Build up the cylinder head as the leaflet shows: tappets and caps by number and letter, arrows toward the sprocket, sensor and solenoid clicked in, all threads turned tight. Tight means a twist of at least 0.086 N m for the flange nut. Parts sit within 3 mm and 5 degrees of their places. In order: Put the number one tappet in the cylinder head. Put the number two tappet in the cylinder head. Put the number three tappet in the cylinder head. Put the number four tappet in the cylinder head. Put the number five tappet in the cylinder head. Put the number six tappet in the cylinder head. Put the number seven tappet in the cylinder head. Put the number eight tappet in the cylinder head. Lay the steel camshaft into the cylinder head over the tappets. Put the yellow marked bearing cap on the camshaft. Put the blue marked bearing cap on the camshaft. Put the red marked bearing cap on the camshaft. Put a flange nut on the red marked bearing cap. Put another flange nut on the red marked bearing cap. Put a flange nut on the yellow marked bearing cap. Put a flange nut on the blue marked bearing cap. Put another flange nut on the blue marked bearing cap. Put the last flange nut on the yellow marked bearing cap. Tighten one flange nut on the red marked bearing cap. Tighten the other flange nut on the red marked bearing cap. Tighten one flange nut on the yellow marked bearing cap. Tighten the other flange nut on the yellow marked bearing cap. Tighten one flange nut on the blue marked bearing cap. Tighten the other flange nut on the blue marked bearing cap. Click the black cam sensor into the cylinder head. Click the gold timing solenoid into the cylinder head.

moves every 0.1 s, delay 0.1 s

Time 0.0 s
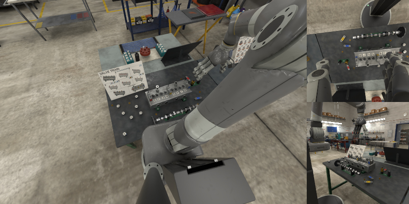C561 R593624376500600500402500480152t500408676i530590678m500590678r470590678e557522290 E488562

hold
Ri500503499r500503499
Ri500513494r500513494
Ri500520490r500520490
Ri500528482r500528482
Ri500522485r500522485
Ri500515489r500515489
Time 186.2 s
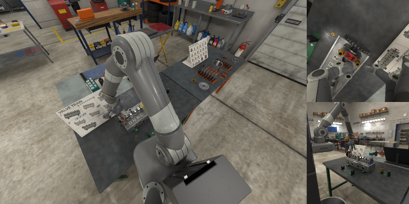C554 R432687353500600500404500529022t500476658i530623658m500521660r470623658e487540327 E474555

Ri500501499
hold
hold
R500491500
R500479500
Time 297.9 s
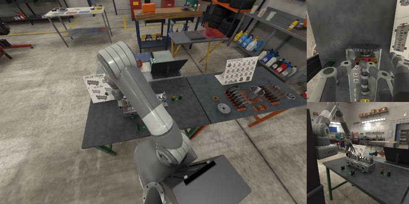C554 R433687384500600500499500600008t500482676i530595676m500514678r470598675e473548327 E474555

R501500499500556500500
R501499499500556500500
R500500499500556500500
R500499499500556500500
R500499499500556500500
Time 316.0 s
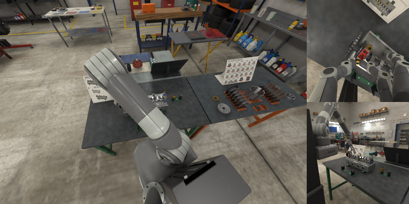C554 R433687384500600500578500563008t500483675i530596676m500514678r470598675e466550320 E474555

R500500499500557500500
R500500499500557500500
R500500499500557500500
R500500499500551500500t500505498i500499500m500493497r500499500
R500500499500531499500t500501499m500498499
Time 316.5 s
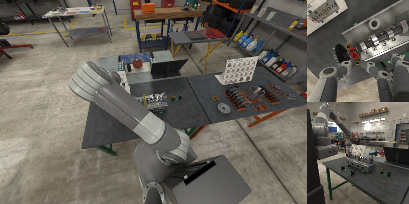C554 R433687384499600500591501459008t500483675i530596676m500514678r470598675e455555311 E474555

R500500500500512499500t500499500i500501500m500501500r500501500
Rt500498500i500501500m500502500r500501500
Rt500497500m500503500
Rt500497500m500503500
hold
R500500500500494500500i500512494m500502500r500511494
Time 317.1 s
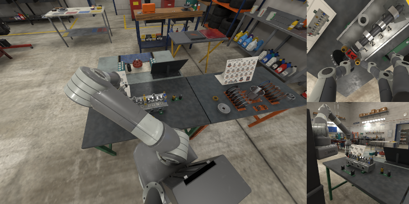C554 R433687384500600500581500442015t500479676i530596676m500518678r470599675e452557308 E474555

R501499500500473500500t500499500i500517490m500502500r500518488
R501499500500452500500i500516490r500518488
R501499501500444500500i500512491r500514489
R500499501500443500500i500513490r500510492
R499499500500443500500i500511492r500507494
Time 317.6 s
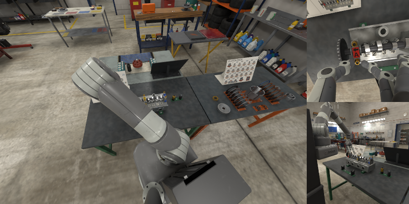C554 R433687384500600500599500511018t500478676i530615665m500520678r470619662e458553313 E474555

R500499500500442500500
R500499501499443500500
R500500501499443500500i500501499
R500500500500443501500
R500500499500443500500
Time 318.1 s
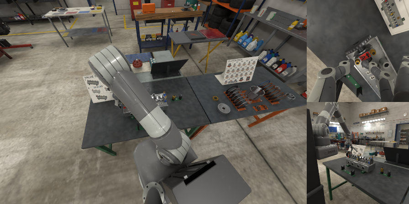C554 R433687384500600500533500594018t500478676i530623658m500520678r470624658e468549322 E474555

R500500499501443500500
R500500500503443501500i500502498
R501500500504444502500
R501499499504444503500
R501499500502446503500
